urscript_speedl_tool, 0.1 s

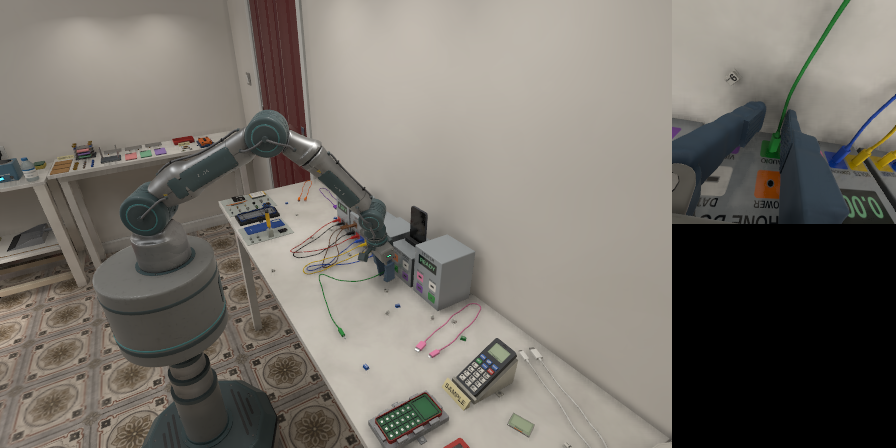R 122 752 1059, 16 97 20, -44 -11 89, 24. Base. Camera 776, -2 47 88, 100 5 0

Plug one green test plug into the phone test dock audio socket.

speedl(in_tool([0.042, 0.006, -0.105, 0.00, 0.00, 0.00]), a=5)
rq_move(187)
set_base([0.000, 0.000, 0.00])
